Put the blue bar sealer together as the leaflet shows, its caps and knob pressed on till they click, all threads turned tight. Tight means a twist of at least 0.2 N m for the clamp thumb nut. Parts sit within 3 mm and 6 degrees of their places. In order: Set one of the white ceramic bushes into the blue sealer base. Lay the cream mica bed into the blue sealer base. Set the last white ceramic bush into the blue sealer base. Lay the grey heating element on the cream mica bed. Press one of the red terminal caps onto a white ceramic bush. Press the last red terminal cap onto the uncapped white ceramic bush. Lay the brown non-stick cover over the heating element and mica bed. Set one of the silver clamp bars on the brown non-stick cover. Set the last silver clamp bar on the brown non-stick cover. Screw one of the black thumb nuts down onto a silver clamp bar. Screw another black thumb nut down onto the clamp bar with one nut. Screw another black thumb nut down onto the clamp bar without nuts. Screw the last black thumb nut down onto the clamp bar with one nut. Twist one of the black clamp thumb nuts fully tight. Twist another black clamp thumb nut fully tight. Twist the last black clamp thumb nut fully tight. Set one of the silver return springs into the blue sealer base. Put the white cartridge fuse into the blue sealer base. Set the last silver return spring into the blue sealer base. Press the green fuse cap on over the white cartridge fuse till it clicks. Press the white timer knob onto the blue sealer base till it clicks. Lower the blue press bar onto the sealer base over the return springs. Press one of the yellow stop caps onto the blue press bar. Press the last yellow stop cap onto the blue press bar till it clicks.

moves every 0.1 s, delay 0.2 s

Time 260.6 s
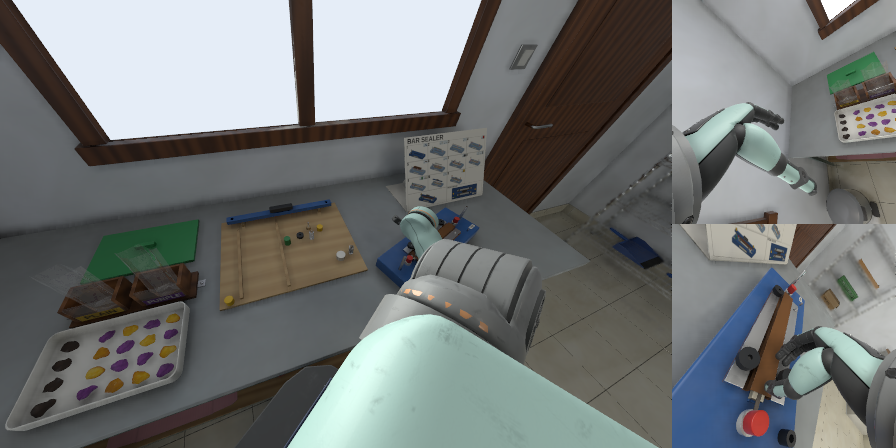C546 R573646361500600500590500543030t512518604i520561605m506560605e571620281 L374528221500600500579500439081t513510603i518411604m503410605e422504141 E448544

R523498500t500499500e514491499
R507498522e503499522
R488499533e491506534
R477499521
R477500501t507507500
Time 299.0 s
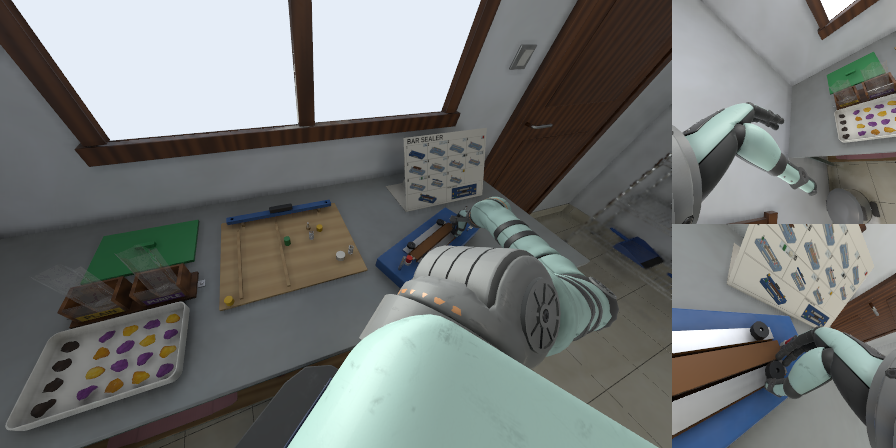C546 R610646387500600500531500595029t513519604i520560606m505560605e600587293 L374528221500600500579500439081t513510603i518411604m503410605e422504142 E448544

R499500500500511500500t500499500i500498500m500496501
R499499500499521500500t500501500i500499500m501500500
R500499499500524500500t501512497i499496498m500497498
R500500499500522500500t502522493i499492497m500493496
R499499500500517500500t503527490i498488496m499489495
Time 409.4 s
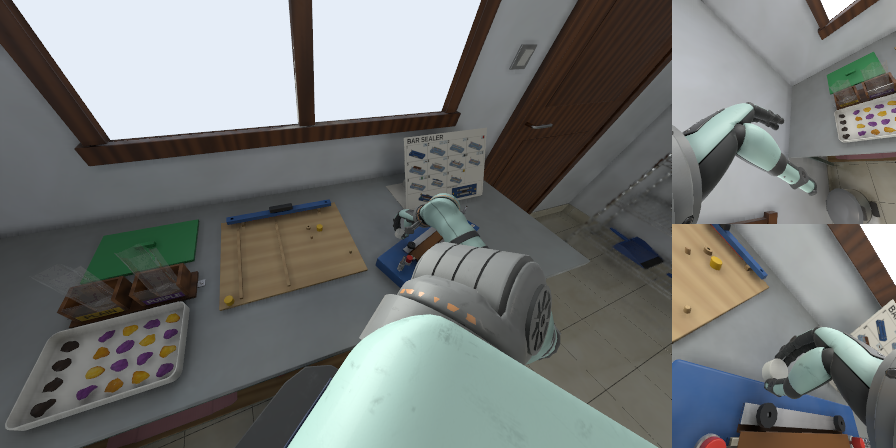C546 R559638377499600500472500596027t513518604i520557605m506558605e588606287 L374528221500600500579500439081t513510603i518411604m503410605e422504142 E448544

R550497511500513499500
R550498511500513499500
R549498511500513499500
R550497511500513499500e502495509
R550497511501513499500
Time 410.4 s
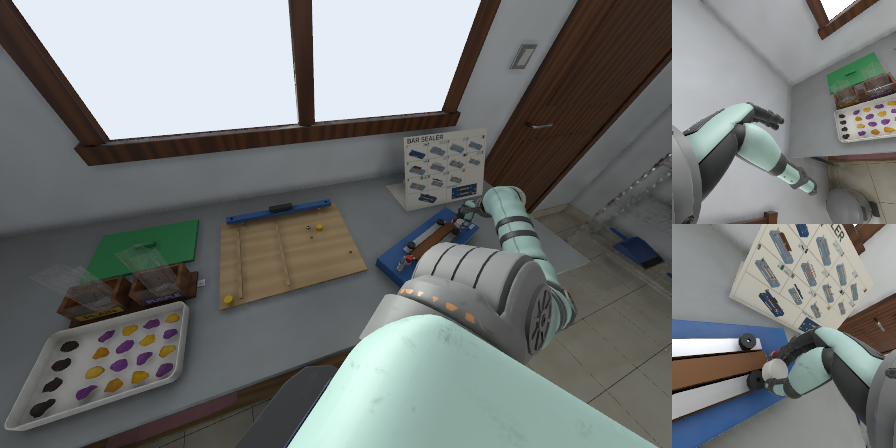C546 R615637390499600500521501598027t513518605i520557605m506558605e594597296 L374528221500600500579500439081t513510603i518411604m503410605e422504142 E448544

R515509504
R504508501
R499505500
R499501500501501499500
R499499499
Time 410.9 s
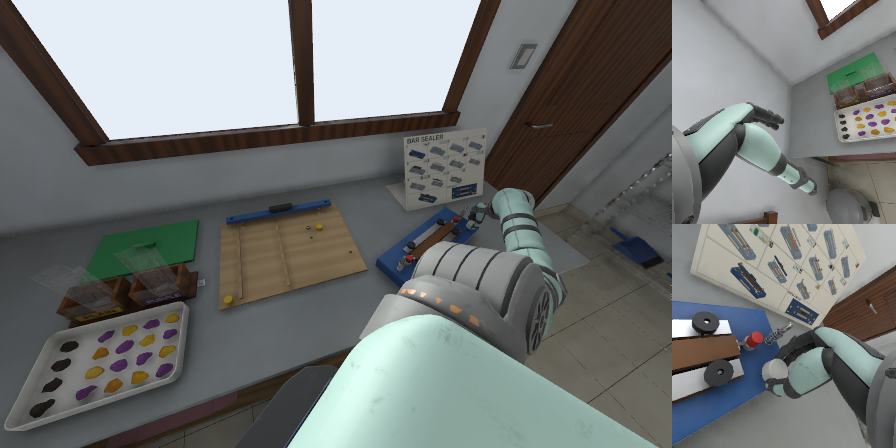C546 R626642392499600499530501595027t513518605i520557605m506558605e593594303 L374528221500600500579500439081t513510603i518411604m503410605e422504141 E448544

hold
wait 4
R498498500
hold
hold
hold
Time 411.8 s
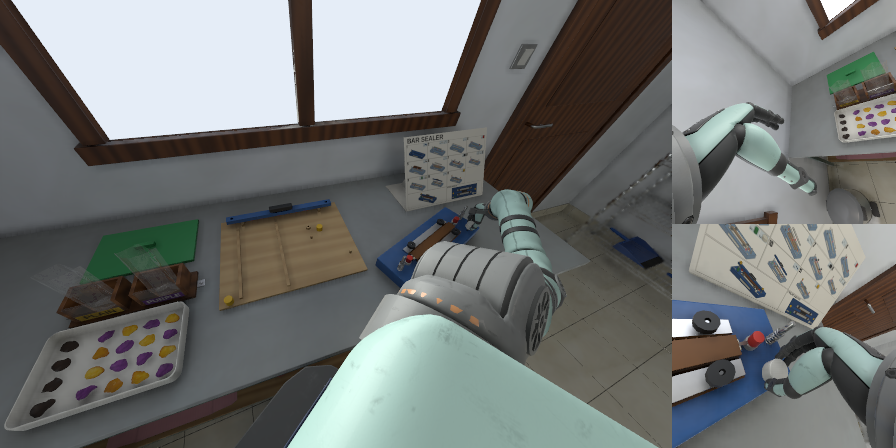C546 R625642393500600500531500595027t513518605i520557605m506558605e592595302 L374528221500600500579500439081t513510603i518411604m503410605e422504142 E448544

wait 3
R500500500499499500500
R500503500499499499500
R500506500
R500507500
R500506500
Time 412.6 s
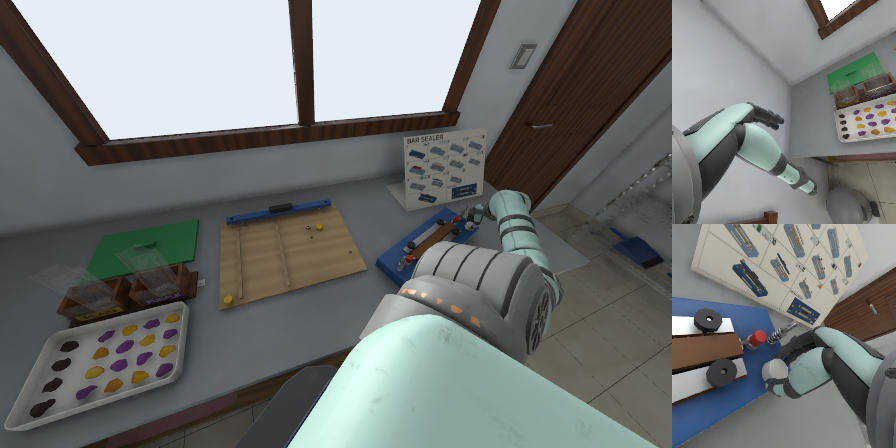C546 R625644393501600499530500595027t513518605i520557605m506558605e592595303 L374528221500600500579500439081t513510603i518411604m503410605e422504142 E448544

R499504499
R499502499t500508499i500498500
hold
hold
hold
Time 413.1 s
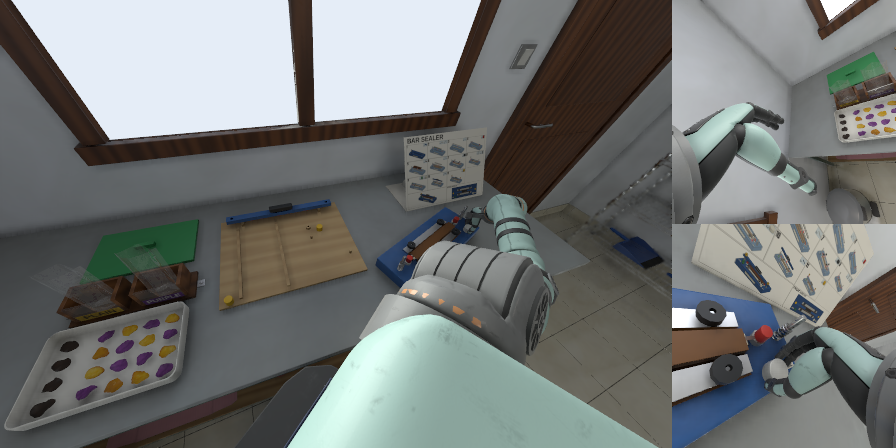C546 R625647393501600499530500595027t513519605i520558605m506558605e591596304 L374528221500600500579500439081t513510603i518411604m503410605e422504142 E448544

hold
hold
hold
R500499500
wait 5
Rt502518495i499492498m499491497
R500499499t504532488i498484495m499485494
Rt506542478i497478492m499479490
R500499499
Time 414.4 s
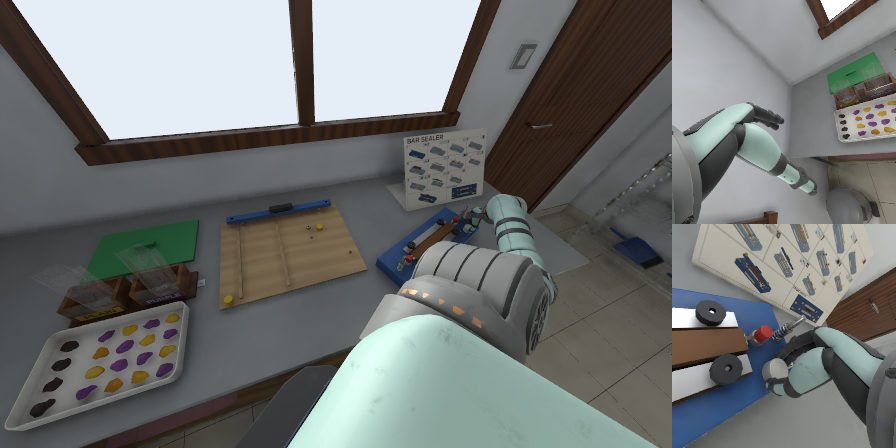C546 R625647393501600499530500595025t513520605i520557605m505558605e591596304 L374528221500600500579500439081t513510603i518411604m503410605e422504142 E448544

R499500499t505540478i497477491m499478490
R499502499
R499505499m497477489
R499508500
R500511500t510540478i492480492m495476488
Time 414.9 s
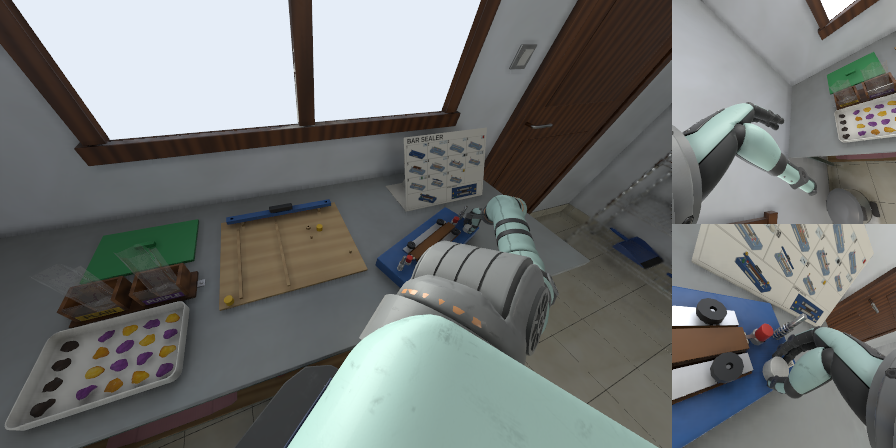C546 R626647393501600500530500595022t511522604i525555605m509558605e591596304 L374528221500600500579500439081t513510603i518411604m503410605e422504142 E448544

R500512499
R501513499t511539479m494478490
hold
R503513499
hold
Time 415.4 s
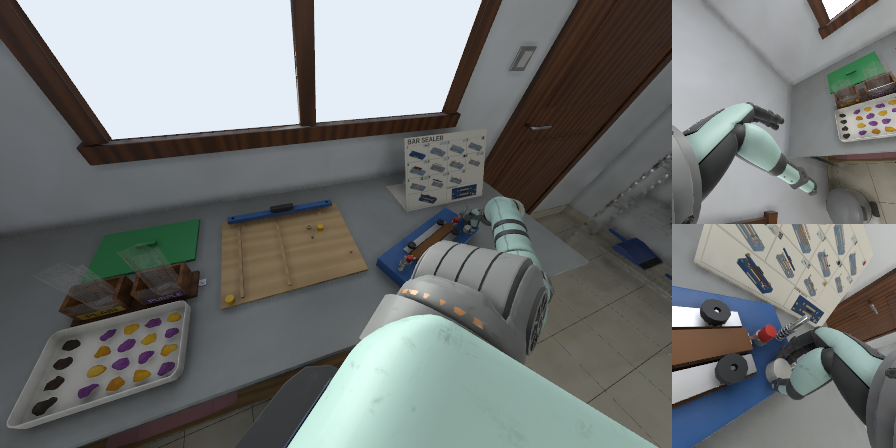C546 R626648394501600501530499595020t506523603i520555605m502556605e591597306 L374529221500600500579500439081t513510603i518411604m503410605e423504143 E448544

hold
R503509499
R503506499
R503503499
R503501498
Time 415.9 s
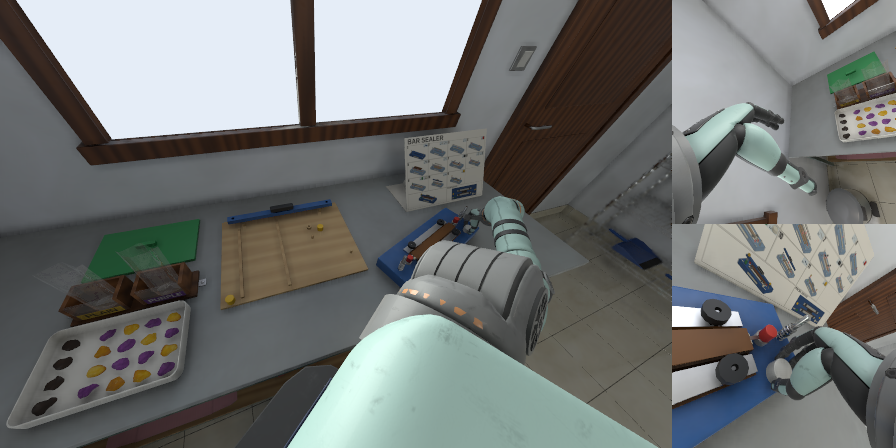C546 R626648394501600500530499595020t506522603i519555605m499555604e591597306 L375528221500600500579500439081t513510603i518411604m503410605e423504143 E448544

R503500498
hold
hold
Rt507532487i498484494m505485493
Rt502512497i500494498m502495498
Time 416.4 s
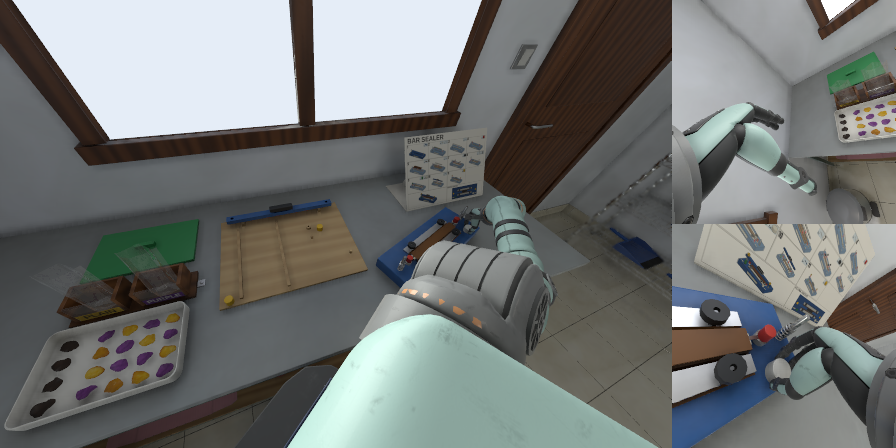C546 R625648393501600500530500595020t508522603i519556605m499554604e591596304 L374528221500600500579500439081t513510603i518411604m503410605e422504142 E448544

Rt500499500i500501500m499500500
Rt499499500m498501500
Rt499499499i499501500
Rt499498500i499501500m499502500
Rt501494500i500505500m501506500
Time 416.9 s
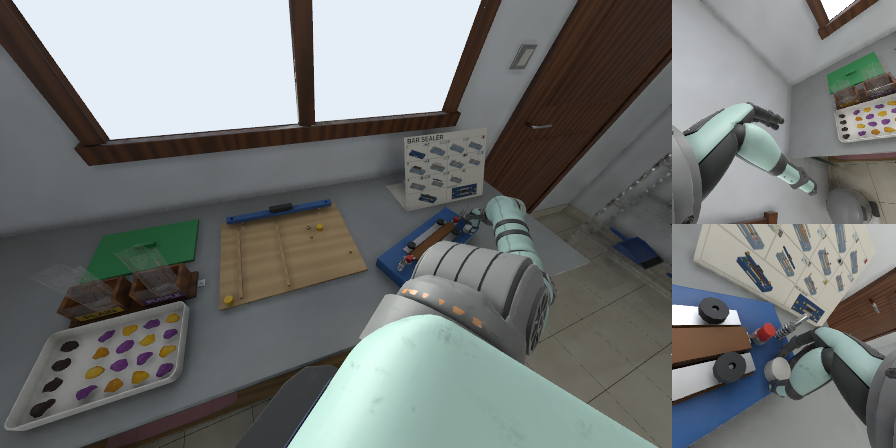C546 R625648393501600500530500595025t508520604i520558605m499556605e591596304 L374528221500600500579500439081t513510603i518411604m503410605e422504142 E448544

Rt503495501i500507500m502506500
Rt504497500i501508500m504505500
Rt504499500m505502500
Rt502500500i501504500
Rm503501500
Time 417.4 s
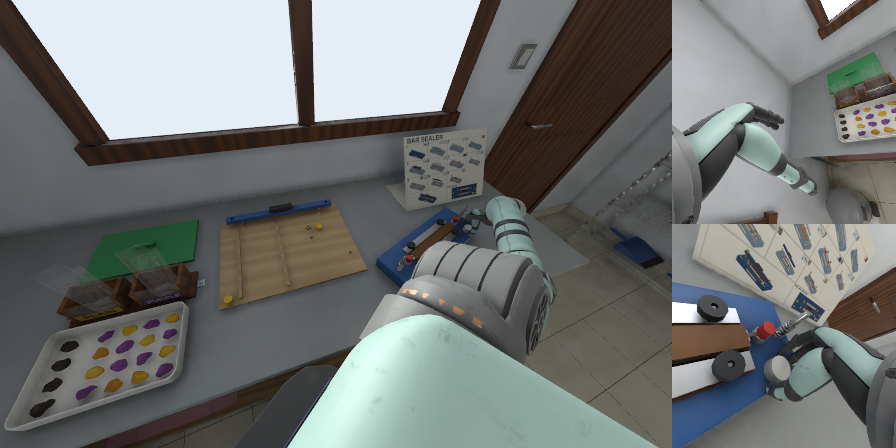C546 R625648393501600499530500595036t511515604i520565605m501562605e591596304 L374528221500600500579500439081t513510603i518411604m503410605e422504142 E448544

Ri500501500
R499497500
R500496500t501501500i500499500
R500496500501500501500i500497500
R499496499i500496500
R499496499i500496500
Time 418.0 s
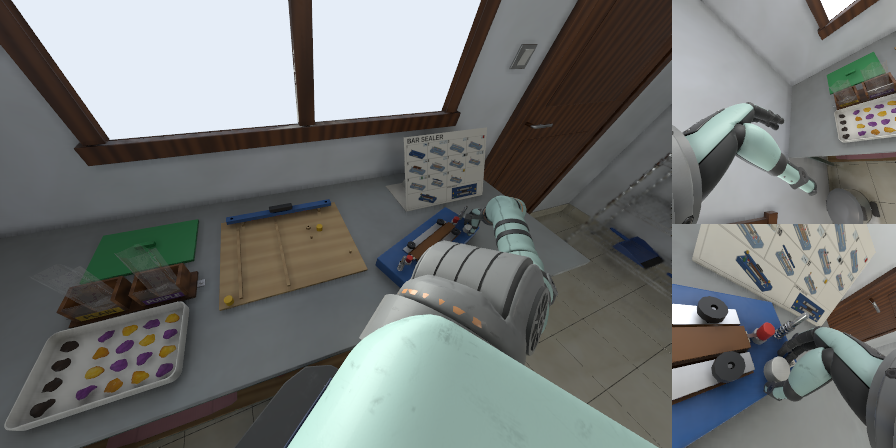C546 R625648393501600499530500595038t512515604i520568605m505563605e591596304 L374528221500600500579500439081t513510603i518411604m503410605e422504142 E448544

hold
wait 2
Rt500504500i500496500m500496500
hold
Ri500496500m500496500
Rt500503500i500496500m500496500
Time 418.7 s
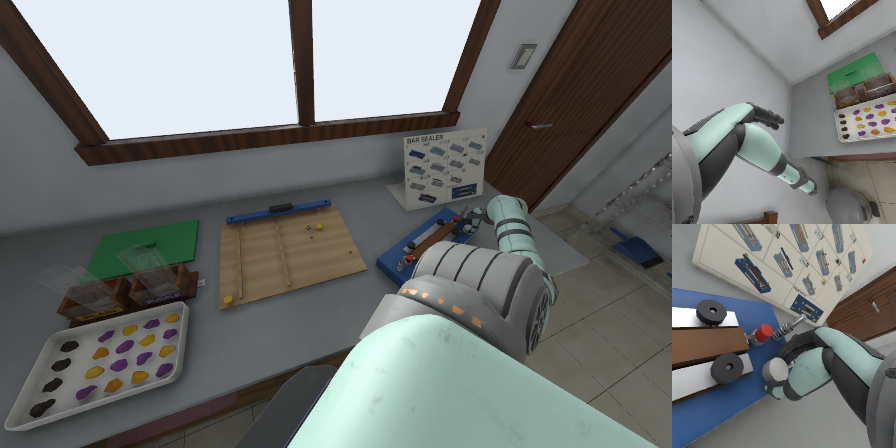C546 R625647393500600500530500595034t513516604i520562605m505563605e591596303 L374528221500600500579500439081t513510603i518411604m503410605e422504142 E448544

Rt500498500i500496500m500496500
Rt500501500i499500500m500499500
Rt500506499i499499499m500498499
Rt501510498i499497499m500497498
Rt501510498i500495499m500496498
Rt501510498m500495498
Rm500495499
R500496500i499495499
R500495499
hold
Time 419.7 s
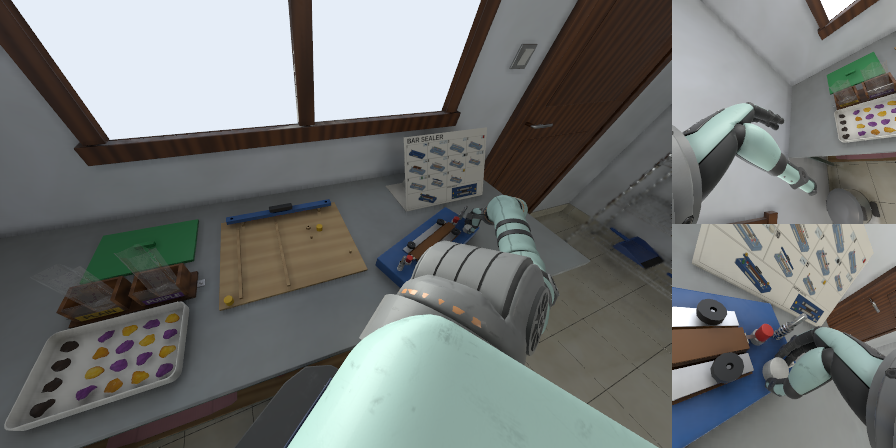C546 R625647393500600500530500595026t513520604i520558605m505558605e591596303 L374528221500600500579500439081t513510603i518411604m503410605e422504142 E448544

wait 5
R499497499t500505499i500497499m500498499
R499498499t500501500i500500501m500499500
Rt500499500i500501500m500501500
R500496499t500498500i500502500m500502500
R500491500t500498500i500502500m500502500
R498484500t500497500i500503500m500503500
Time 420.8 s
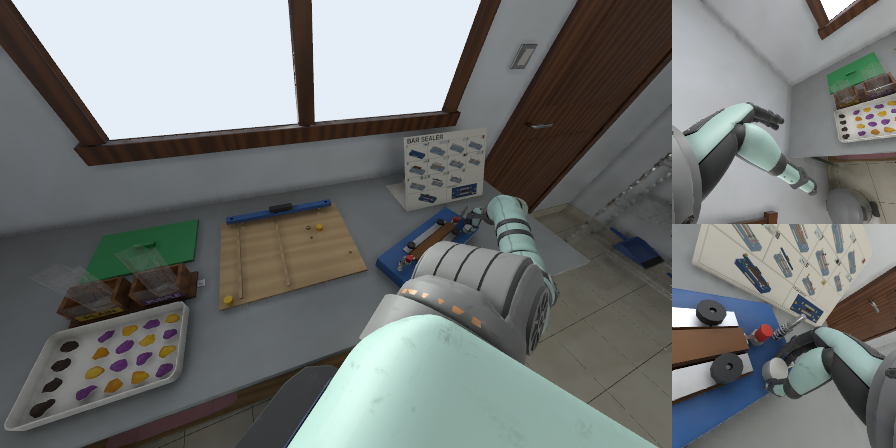C546 R625647393500600500530500595029t513518604i520560606m505560605e591596303 L374528221500600500579500439081t513510603i518411604m503410605e422504142 E448544

R491474500500499500500t500496500i500504500m500504500
R481468501500498500500t500497500m500504500e504498494
R466477504500496500500e500503495
R453489506500495500500e496507496
R447496506499495500500e493510499
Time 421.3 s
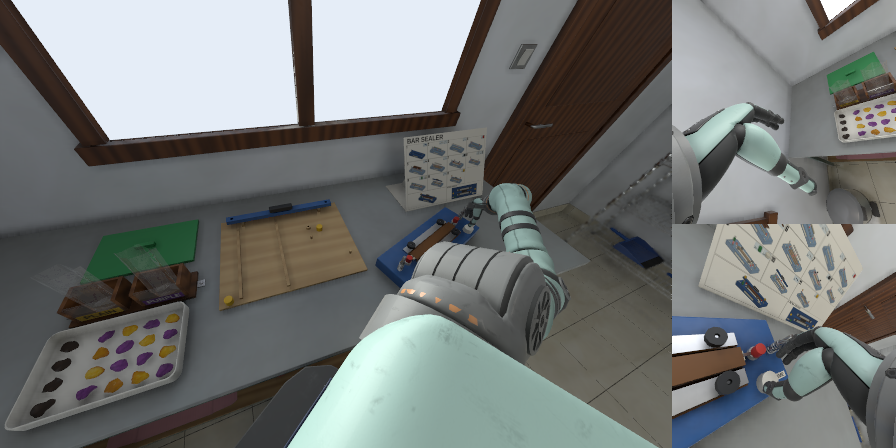C546 R619636394500600500528500596037t513514604i520564605m505564605e593595301 L374528221500600500579500439081t513510603i518411604m503410605e421504142 E448544

R446498507499495501500
R446499507500494501500
R447499507500494501500
R447499507500494501500i500501500
R446498506500494500500
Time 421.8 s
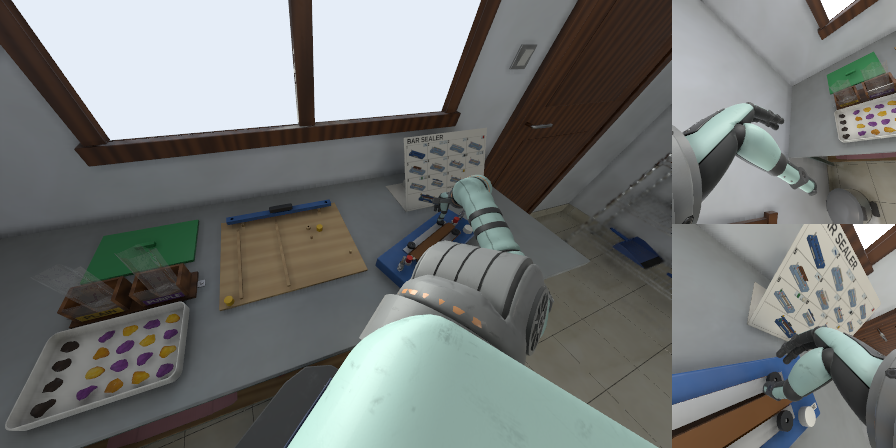C546 R591635397501600500518500598038t513514604i520564605m505565605e589600301 L374528221500600500579500439081t513510603i518411604m503410605e422504142 E448544

R447498506500494500500
R447498507500494501500
R447499507500495501500
R448499506500495501500
R447498506500494501500e476509518
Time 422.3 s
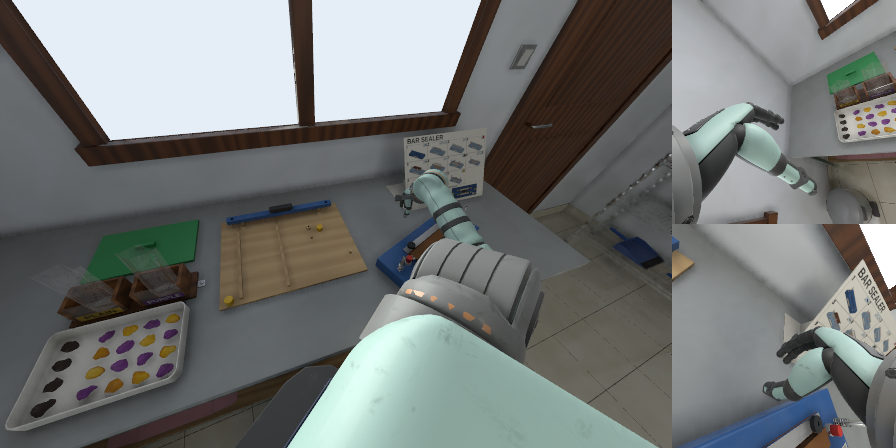C546 R561635401500600500507500600039t513514604i520565605m505565605e582604308 L374528221500600500579500439081t513510603i518411604m503410605e422504142 E448544

R447498507500494500500
R447498506500494500500
R448498506500495501500
R448498506500495501500
R448498506500494500500
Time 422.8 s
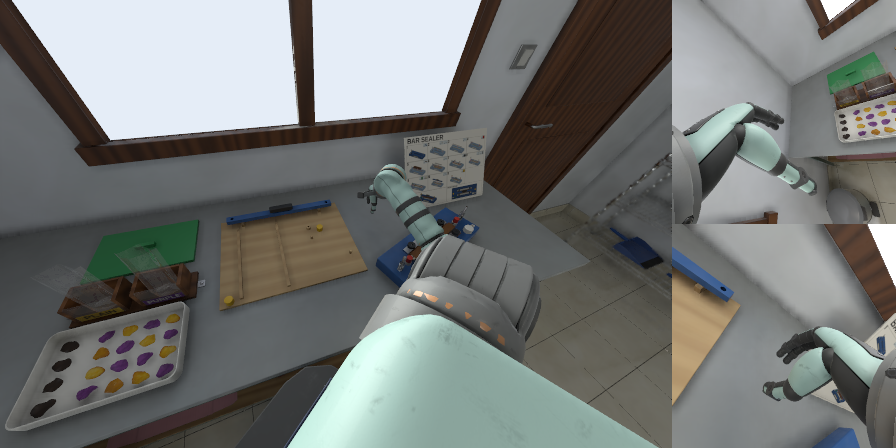C546 R531635404500600500497500600039t513514604i520565605m505565605e569608318 L374528221500600500579500439081t513510603i518411604m503410605e422504141 E448544

R448498506500494500500
R448499506500494501500
R448498506501494501500
R448498506501495501500
R448498506500495501500
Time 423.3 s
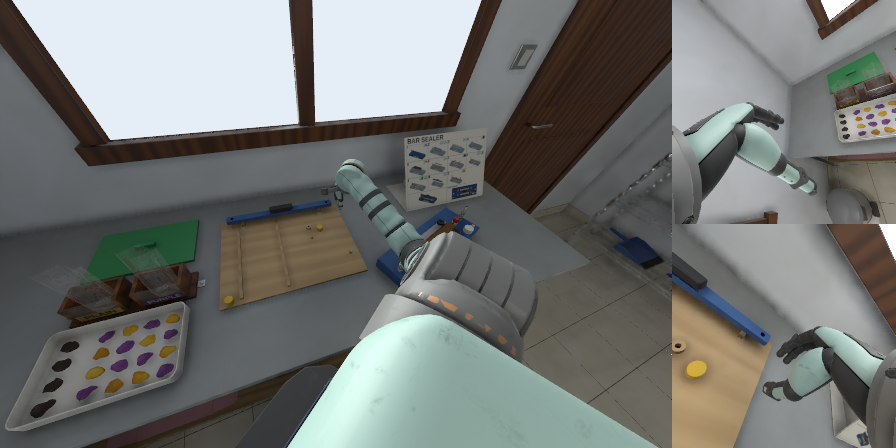C546 R502635408500600499486501599039t513514604i520565605m505565605e551609328 L374528221500600500579500439081t513510603i518411604m503410605e422504141 E448544

R448498506500494500500
R448498506501494500500
R448498506501495501500
R448498505500495501500
R450499505500494501500
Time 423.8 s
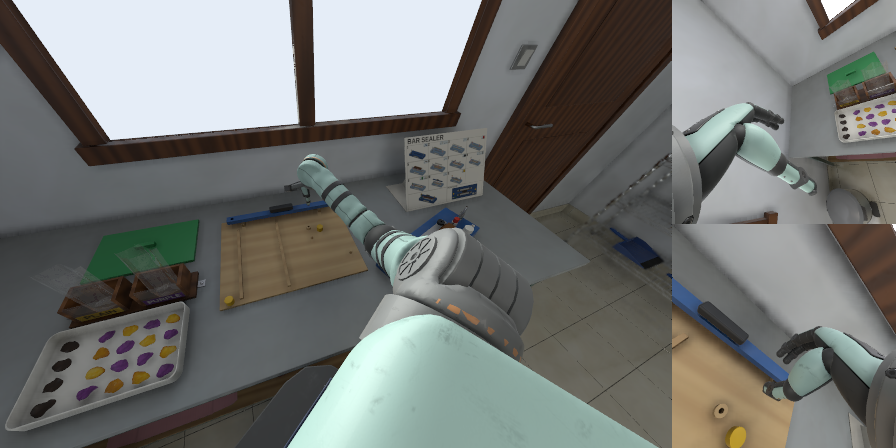C546 R472635412501600500476500597039t513514604i520565605m505565605e530605336 L374528221500600500579500439081t513510603i518411604m503410605e422504141 E448544

R457504505501495501500
R468508504501497500500
R483510502500498500500
R495509500
R501505499
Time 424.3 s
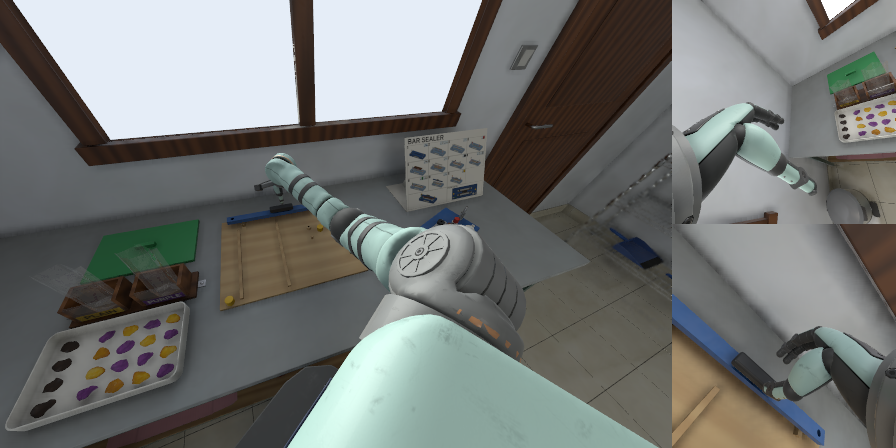C546 R449638415501600500468501595039t513514604i520565605m505565605e509596339 L375528221500600500579500439081t513510603i518411604m503410605e423504141 E448544

R502502499
hold
hold
hold
hold
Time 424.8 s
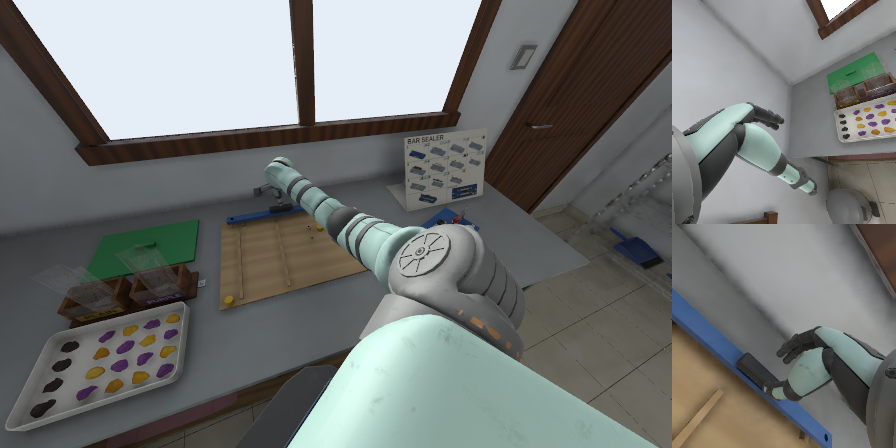C546 R448641415500600500467501595039t513514604i520565605m505565605e507595339 L375528221500600500579500439081t513510603i518411604m503410605e422504141 E448544

hold
R502498499
hold
R502498499
hold
hold
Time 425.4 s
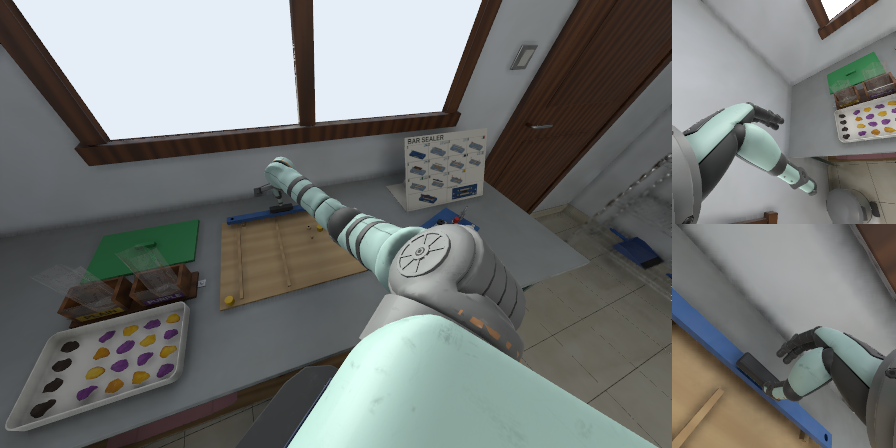C546 R448641415500600500468500595039t513514604i520565605m505565605e508596339 L375528221500600500579500439081t513510603i518411604m503410605e422504141 E448544

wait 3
R501504500t500502500i499499500m500499500
R501510501t501509499i499496499m500496499
R501517501t500503500i500498500m500498500
R501520500501500501500t500509499i500495500m500495499
R500516499t499496501i500500501m500501501
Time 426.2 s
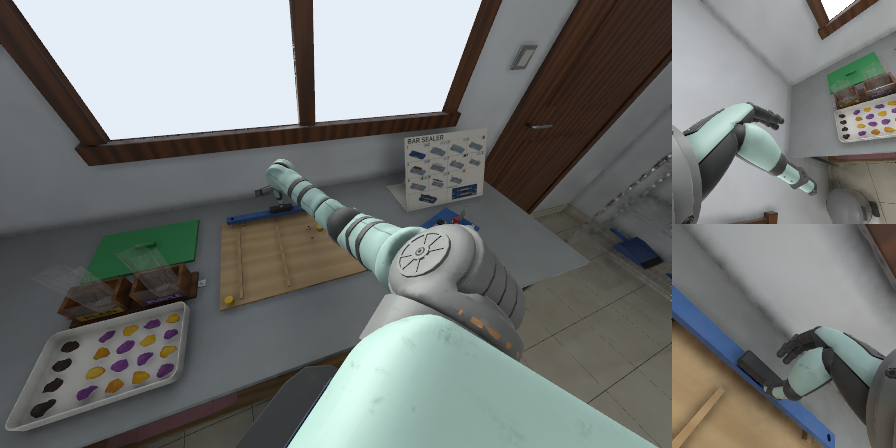C546 R449643415500600499468501595036t513516604i520564605m505564605e507595339 L374528221500600500579500439081t513510603i518411604m503410605e422504141 E448544

R501509499i500501500m500501500
R501503499
hold
hold
hold
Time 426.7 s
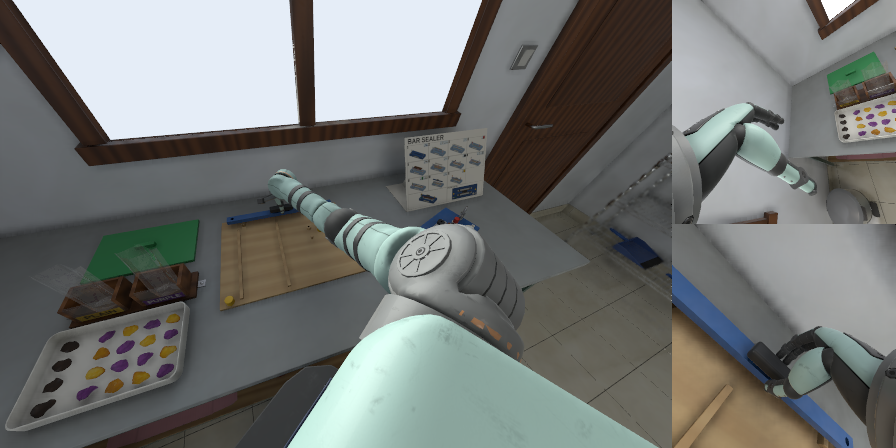C546 R449651415500600500468500595034t512516605i520563605m505563605e505596338 L375528221500600500579500439081t513510603i518411604m503410605e422504141 E448544

Rt501507500i500495500m500495500
Rt501506500
Rt500506499
Rt500506500i500495500m500495500
Ri500496500m500496500
Ri500496500m500495500
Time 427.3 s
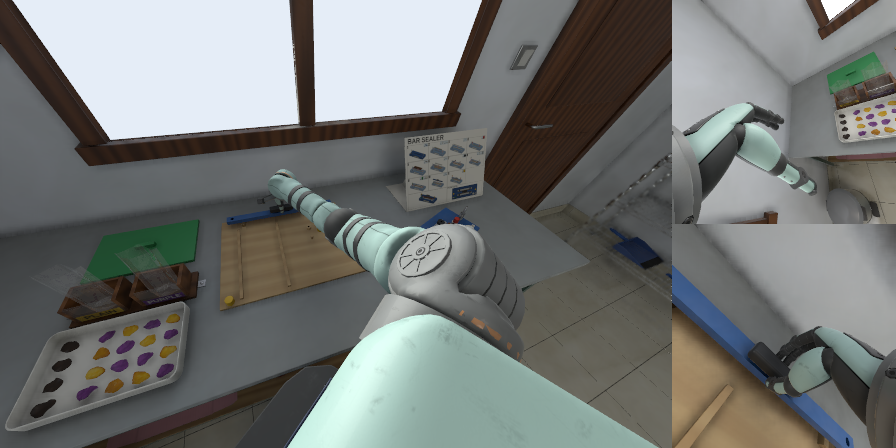C546 R448651415500600500468500595025t513521604i520559605m505558605e505596338 L375528221500600500579500439081t513510603i518411604m503410605e422504141 E448544

Rt500498500i500495500m500495500
Rt500504499i500499500m500499500
Rt501509497i500498499m500498498
Rt501514496i499497499m500497498
R501495499
R501489500i499495499m500495499
R507480498t501510497m499495498
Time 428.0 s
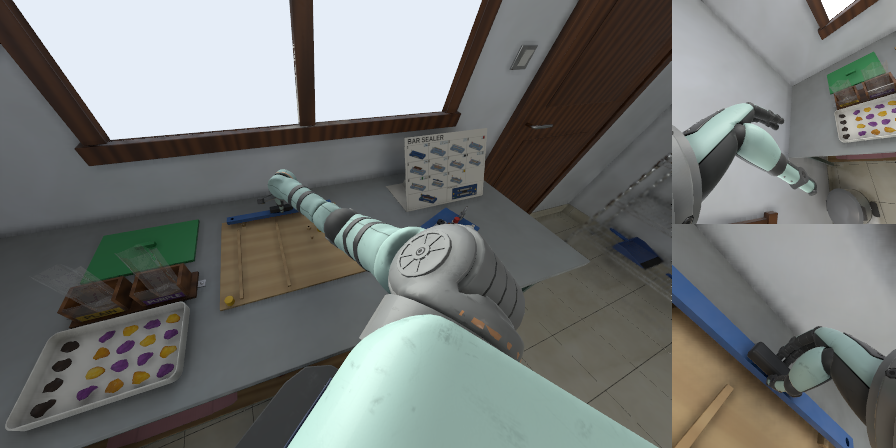C546 R449651415500600500468500595018t513524604i520555605m506555605e505596338 L375528221500600500579500439081t513510603i518411604m503410605e422504141 E448544

R518473494500499500500
R532474490500497500500
R545478487500496500500
R551484486500496500500e552515494
R553487486500496500500
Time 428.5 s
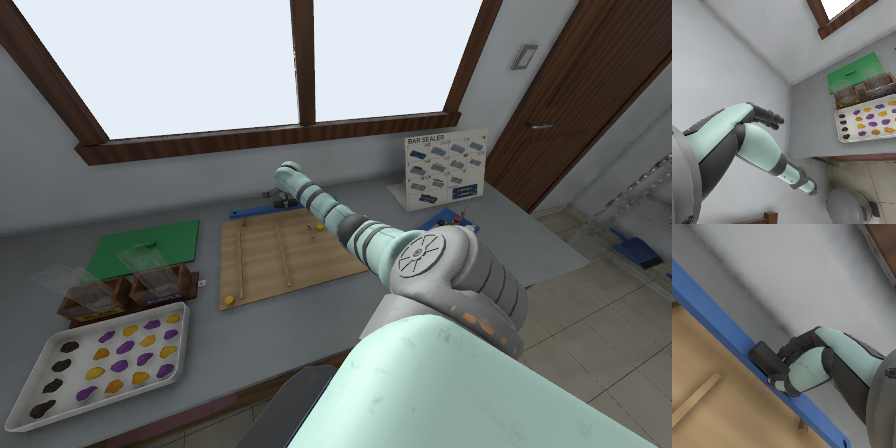C546 R457642413500600500466500594018t513525604i520556606m505555605e517601337 L375528221500600500579500439081t513510603i518411604m503410605e423504141 E448544

R553489485499496500500
R552489485499496500500
R552488485500496500500
R552488485500496500500
R553488485500496499500
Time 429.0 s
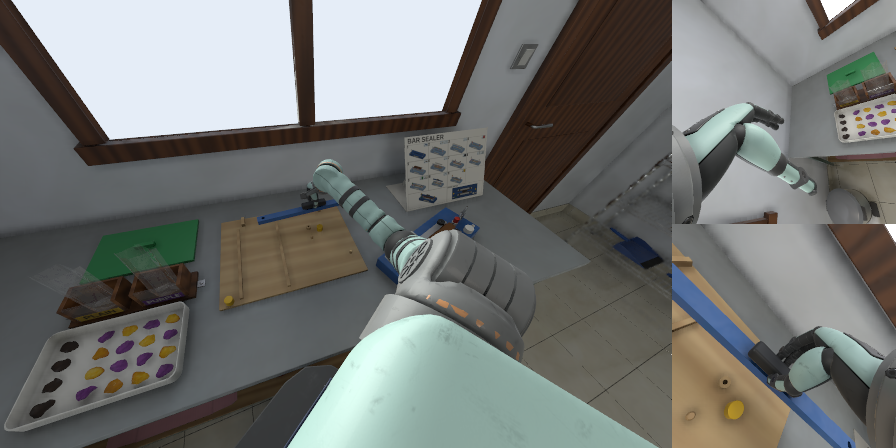C546 R484636405499600500459499591018t513525604i520556606m505555605e545607332 L374528221500600500579500439081t513510603i518411604m503410605e422504141 E448544

R553488485499496499500
R552489485499496500500
R552489485500496500500t500510497
R552488485500496500500
R552488485500496500500e532490474
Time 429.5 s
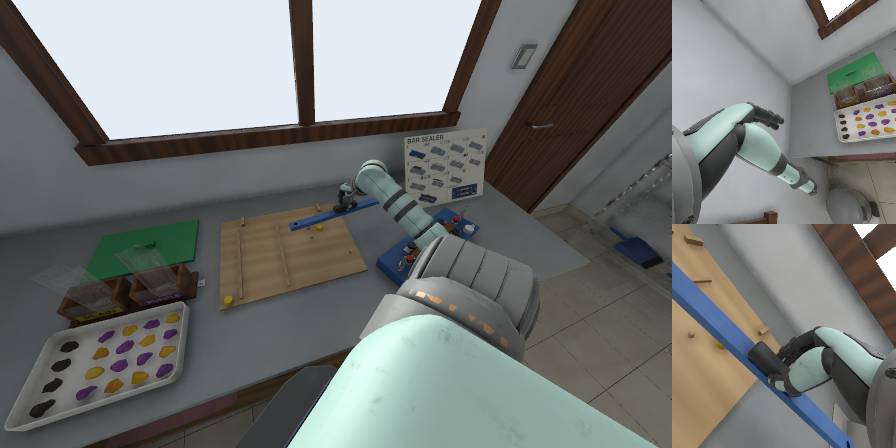C546 R513631398499600500452499588018t513525604i520556606m505555605e570604322 L374528221500600500579500439081t513510603i518411604m503410605e422504141 E448544

R553488485500496500500e528491473
R553488485500496500500
R552488485500496499500
R552488485500496499500
R552488485500496500500e517490477
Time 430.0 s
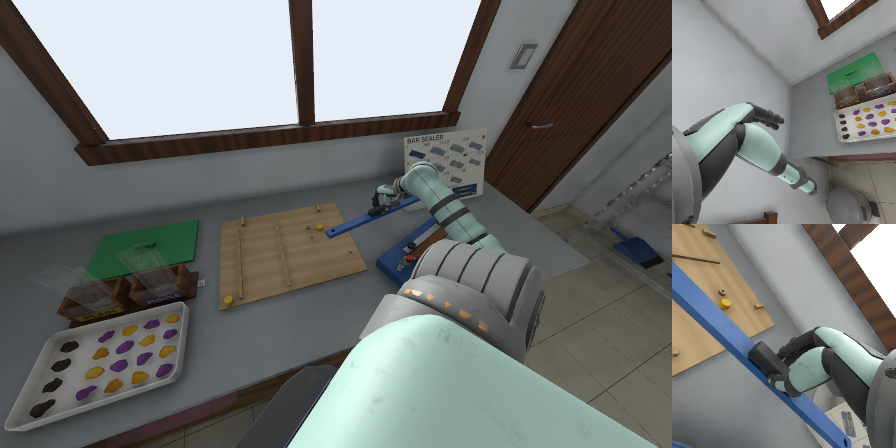C546 R542626390499600501445499583018t513525604i520556606m505555605e587598308 L374528221500600500579500439081t513510603i518411604m503410605e422504141 E448544

R551488485500496500500
R551489485499496500500
R551489485499497500500
R548492486500497499500
R540497489500497499500
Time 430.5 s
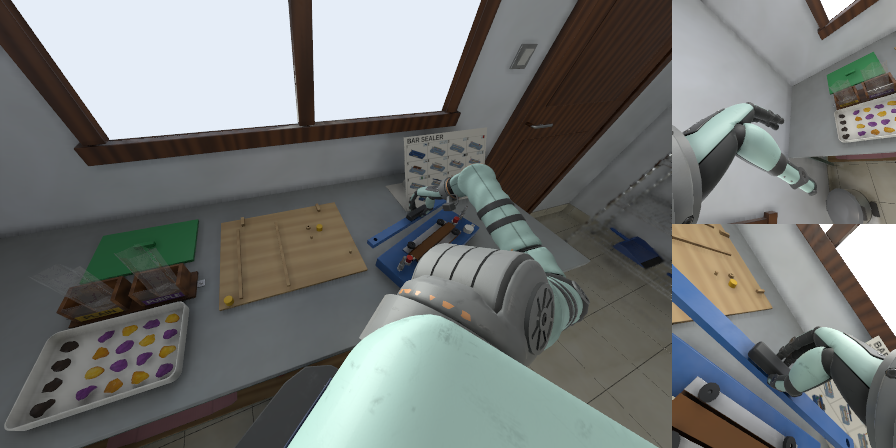C546 R570621383499600500438499579018t513525604i520556606m505555605e597592295 L374528221500600500579500439081t513510603i518411604m503410605e422504141 E448544

R527503492500498500500e500502495
R511507496t500509498i499494498
R501506499500500499500
R499502500
R498499499
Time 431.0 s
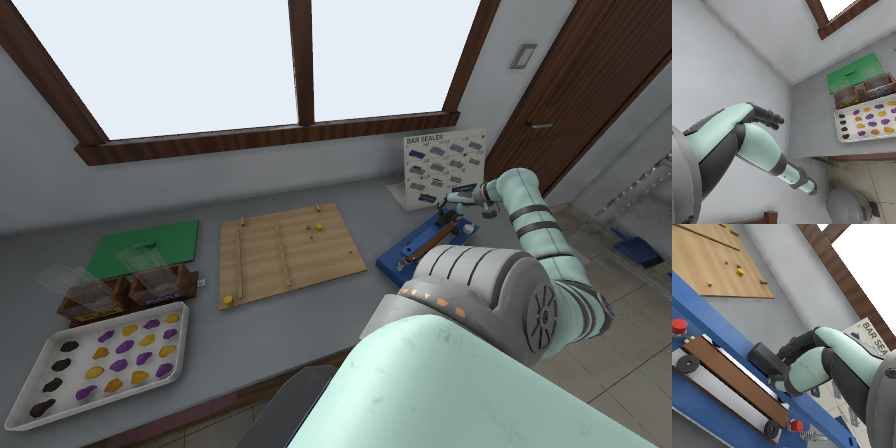C546 R588622378498600501435498576018t512525604i520555605m505555605e598590291 L374528221500600500579500439081t513510603i518411604m503410605e421504142 E448544

hold
hold
hold
hold
hold
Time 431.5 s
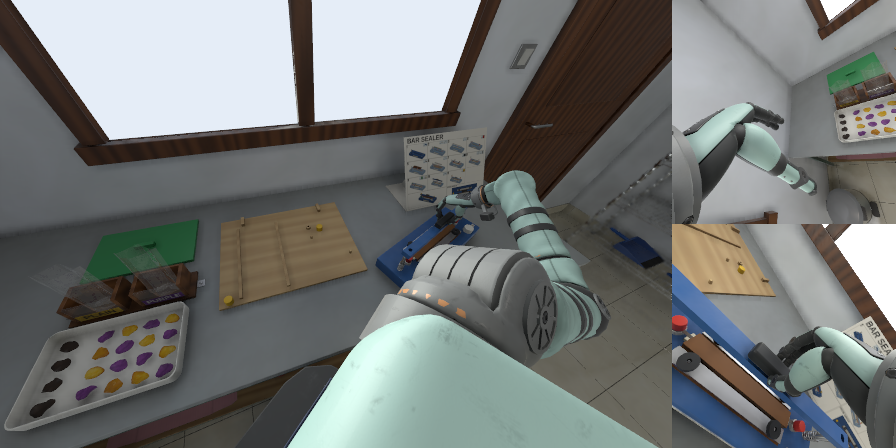C546 R588624378499600500435499576018t512524605i519555605m505555605e598591291 L374528221500600500579500439081t513510603i518411604m503410605e422504141 E448544

hold
R498497499
hold
hold
R499496499
